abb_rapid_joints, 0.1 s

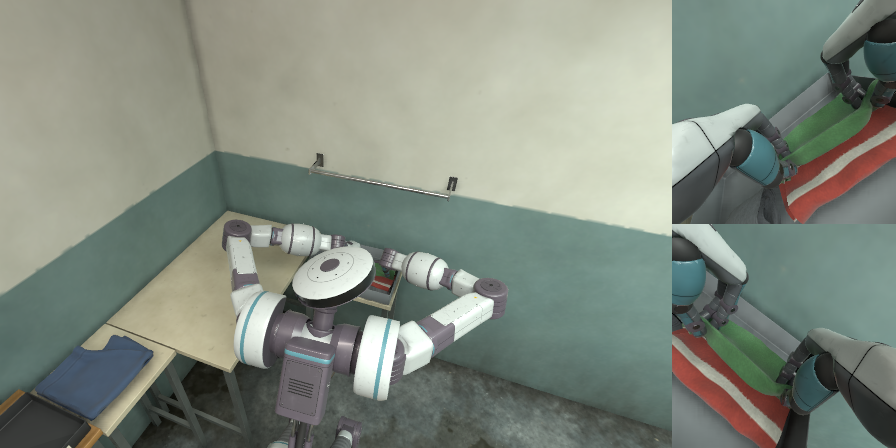R joints 124 46 -101 112 41 -66 79, 795 -119 792, 11 -1 -99, 99 3 11, 5, tips 11 43 152, 29 65 154, 6 71 155. L joints 129 40 -107 107 46 -55 72, 816 58 794, 12 -2 -99, -96 25 -12, 1, tips 29 -44 153, 30 -70 155, 6 -62 153. Torso joints 291. Base. Camera -584 -245 2093, 77 22 -59, 28 -96 1
T_ROB_R: MoveAbsJ [124.3,45.6,-100.6,112.3,41.5,-66.2,78.7], vmax, fine, tool0;
T_ROB_R: g_MoveTo 4.7;
T_ROB_R: Set_thumb [11.0,43.2,152.4];
T_ROB_R: Set_index [28.8,65.4,154.0];
T_ROB_R: Set_middle [6.0,71.3,155.4];
T_ROB_L: MoveAbsJ [129.5,39.8,-106.7,107.4,45.5,-54.8,71.8], vmax, fine, tool0;
T_ROB_L: g_MoveTo 1.3;
T_ROB_L: Set_thumb [29.3,-44.3,153.3];
T_ROB_L: Set_index [30.0,-69.6,155.4];
T_ROB_L: Set_middle [6.1,-62.4,152.9];
Set_torso [290.7];
Set_base [0.0,0.0,0.0];

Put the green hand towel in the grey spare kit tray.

T_ROB_R: MoveAbsJ [123.7,46.1,-101.4,114.2,39.4,-67.2,80.8], vmax, fine, tool0;
T_ROB_R: g_MoveTo 0.0;
T_ROB_R: Set_thumb [25.1,80.9,137.4];
T_ROB_R: Set_index [29.0,44.3,144.1];
T_ROB_R: Set_middle [6.8,56.8,148.2];
T_ROB_L: MoveAbsJ [128.7,40.5,-107.2,109.2,43.2,-55.4,73.6], vmax, fine, tool0;
T_ROB_L: g_MoveTo 0.0;
T_ROB_L: Set_thumb [26.2,-80.6,137.3];
T_ROB_L: Set_index [28.6,-42.9,143.3];
T_ROB_L: Set_middle [6.8,-53.8,147.8];
Set_torso [291.9];
